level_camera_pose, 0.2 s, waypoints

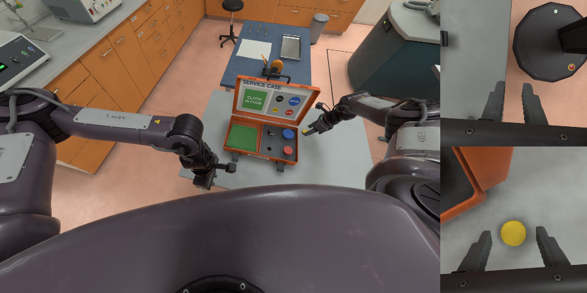R 496 688 467, -24 96 17, 60 0 80, 57. L -28 553 149, 17 98 -4, -26 1 -97, 22. Base. Head -10 62. Camera 1499, 0 88 47, 100 0 0
R624672367476596517560500580057 L493638287517598496474501403022 B500500500 E500500

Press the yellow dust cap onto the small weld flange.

R623676367477596517560500580057
